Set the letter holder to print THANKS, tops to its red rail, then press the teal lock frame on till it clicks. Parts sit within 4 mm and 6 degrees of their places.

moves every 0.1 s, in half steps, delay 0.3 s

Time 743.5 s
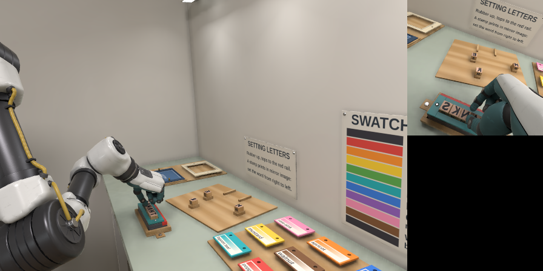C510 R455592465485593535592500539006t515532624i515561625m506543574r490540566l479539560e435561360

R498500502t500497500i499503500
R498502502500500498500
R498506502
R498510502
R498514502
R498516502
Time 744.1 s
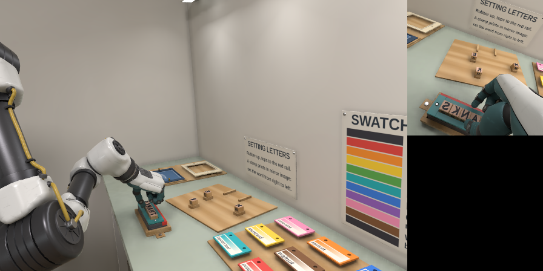C510 R455592465486593535592500539012t514528624i515566625m506543574r490540566l479539560e434561359

R498514502
R498510502
hold
hold
hold
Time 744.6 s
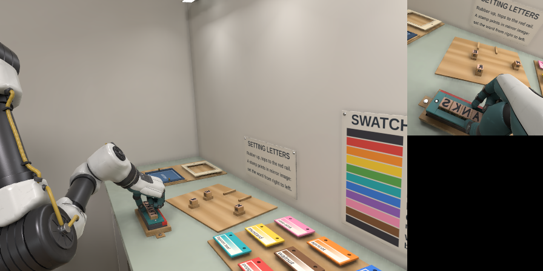C510 R455595465486593535592500539012t515528624i515566625m506543574r490540566l479539560e432562359

R497510504t500499501
R497514504
R497520504
R499526504
R499530504498500500500
R499532504
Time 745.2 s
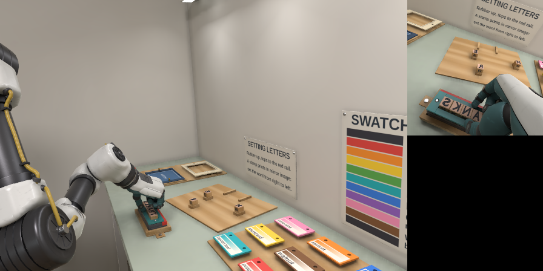C510 R455595465486593535592500539011t515529624i515566625m506543574r490540566l479539560e432562359

R499534504t500498501
Rt500500501
Rt500508498i501492498m500500498r500500498l500500498
Rt501516496i503484496m500500497r500500497
Rt502520494i504481494m500500497r500500497l501500497
Rt501518495i502485495m500500497r500500497
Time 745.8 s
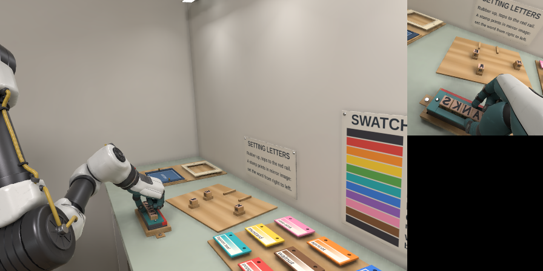C510 R454596465485592535592500540011t515529624i515566625m506543574r490540566l479539560e432562360

Rt500515496i501487496m500500497r500500497l501501497
R500532502t499512497i501490497m500500497r500500497
Rt499511497i501491497m500500497r500500497l500500498
R502532500t499508498i501493498m500500497r500500497l500500498
Rt499507499i501494499m500500497l500500498
